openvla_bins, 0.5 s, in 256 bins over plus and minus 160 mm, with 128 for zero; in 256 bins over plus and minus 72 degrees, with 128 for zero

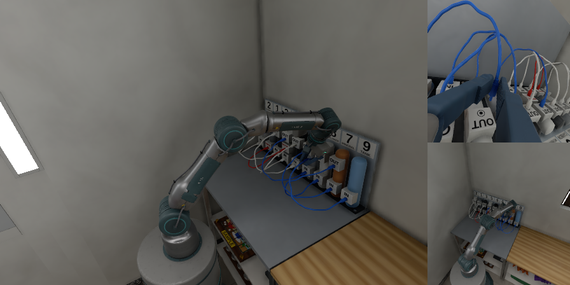R 410 78 1108, -7 64 76, -46 -70 55, 12. Base. Camera 867, -13 -87 -48

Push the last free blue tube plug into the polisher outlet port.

150 132 139 129 130 129 26 128 128 128
